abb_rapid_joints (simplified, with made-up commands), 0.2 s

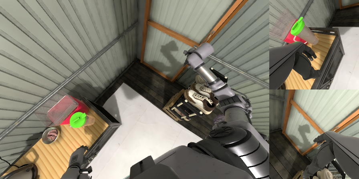R joints 1 58 101 27 -78 60, 468 -608 323, 0 0 -100, 66 -75 0, 96, tips 15 -12 123, 26 105 124, 5 106 125, -16 106 122, -40 102 103. L joints -58 35 137 0 -55 29, 182 361 174, -19 12 -97, -98 3 20, 42, tips 15 -18 124, 23 -75 125, 5 -75 125, -13 -75 122, -34 -75 109. Torso joints 503. Base. Head -26 69. Camera 211 -23 913, 33 -16 -93, -44 -90 0
T_ROB_R: MoveAbsJ [1.2,57.5,101.1,26.7,-77.5,59.6], v10, fine, tool0;
T_ROB_R: g_MoveTo 96.0;
T_ROB_R: Set_thumb [15.0,-12.0,123.1];
T_ROB_R: Set_index [25.9,105.4,124.4];
T_ROB_R: Set_middle [5.0,106.3,125.3];
T_ROB_R: Set_ring [-16.1,106.2,121.7];
T_ROB_R: Set_little [-39.7,102.0,103.2];
T_ROB_L: MoveAbsJ [-57.6,35.2,137.4,0.1,-55.3,29.4], v10, fine, tool0;
T_ROB_L: g_MoveTo 42.0;
T_ROB_L: Set_thumb [15.2,-18.2,124.4];
T_ROB_L: Set_index [23.0,-75.3,125.4];
T_ROB_L: Set_middle [5.0,-75.1,125.3];
T_ROB_L: Set_ring [-13.3,-75.4,121.9];
T_ROB_L: Set_little [-34.0,-75.4,109.5];
Set_torso [503.3];
Set_base [0.0,0.0,0.0];
Set_head [-25.8,68.8];

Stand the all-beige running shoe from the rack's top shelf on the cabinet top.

T_ROB_R: MoveAbsJ [0.7,57.8,101.3,26.9,-77.3,60.0], v600, fine, tool0;
T_ROB_L: MoveAbsJ [-57.9,35.5,137.4,-0.1,-55.0,29.8], v300, fine, tool0;
T_ROB_L: g_MoveTo 41.9;
T_ROB_L: Set_thumb [14.9,-18.0,124.5];
T_ROB_L: Set_index [23.5,-75.5,125.6];
T_ROB_L: Set_middle [5.0,-75.2,125.3];
T_ROB_L: Set_ring [-13.0,-75.2,122.1];
T_ROB_L: Set_little [-34.0,-75.5,109.5];
Set_base [-20.9,-18.9,-5.3];
